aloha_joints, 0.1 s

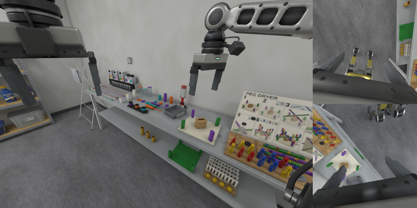R joints -10 127 27 94 128 -99 19, 371 -373 385, 0 0 -100, 0 100 0, 110. L joints 141 12 -110 75 -41 98 -122, 402 32 425, 0 0 -100, 0 -100 0, 110. Torso joints 380. Base. Head -27 26. Camera 121 -42 505, 80 -41 -44, -46 -89 0
[2.463, 0.207, -1.912, 1.313, -0.709, 1.709, -2.130, 1.00, -0.173, 2.224, 0.469, 1.641, 2.239, -1.728, 0.340, 1.00, 0.380, 0.000, 0.000, 0.000, -0.479, 0.451]

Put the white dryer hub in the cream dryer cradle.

[2.463, 0.205, -1.911, 1.313, -0.709, 1.708, -2.129, 1.00, -0.173, 2.223, 0.468, 1.640, 2.238, -1.729, 0.339, 1.00, 0.380, 0.053, -0.003, -0.126, -0.479, 0.451]
